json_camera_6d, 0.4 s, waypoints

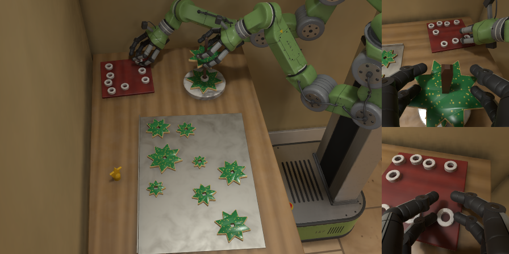R -207 -266 1649, -71 63 31, -39 -72 58, 16, tips 18 -16 145, 18 15 145, -18 20 146, -18 -21 146. L 44 -258 1482, -77 36 53, 8 -77 63, 62, tips 18 43 146, 18 -35 146, -18 -46 147, -18 48 146. Base. Camera 2013, 1 -63 -78
{"right": {"position": [-0.207, -0.266, 1.649], "rotation": [-0.587, -0.288, -0.756, -0.387, -0.721, 0.575], "gripper": 0.016, "thumb": [0.018, -0.016, 0.145], "index": [0.018, 0.015, 0.145], "middle": [-0.018, 0.020, 0.146], "ring": [-0.018, -0.021, 0.146]}, "left": {"position": [0.044, -0.258, 1.482], "rotation": [-0.636, -0.524, -0.566, 0.077, -0.773, 0.630], "gripper": 0.062, "thumb": [0.018, 0.043, 0.146], "index": [0.018, -0.035, 0.146], "middle": [-0.018, -0.046, 0.147], "ring": [-0.018, 0.048, 0.146]}, "base": [0.000, 0.000, 0.000]}

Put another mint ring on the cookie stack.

{"right": {"position": [-0.208, -0.265, 1.650], "rotation": [-0.584, -0.283, -0.761, -0.395, -0.720, 0.571], "gripper": 0.009, "thumb": [0.018, -0.014, 0.145], "index": [0.018, 0.012, 0.144], "middle": [-0.018, 0.014, 0.144], "ring": [-0.018, -0.013, 0.144]}, "left": {"position": [0.043, -0.212, 1.539], "rotation": [-0.635, -0.533, -0.559, 0.097, -0.773, 0.627], "gripper": 0.063, "thumb": [0.018, 0.043, 0.146], "index": [0.018, -0.034, 0.146], "middle": [-0.018, -0.036, 0.146], "ring": [-0.018, 0.038, 0.146]}, "base": [-0.001, 0.000, 0.000]}
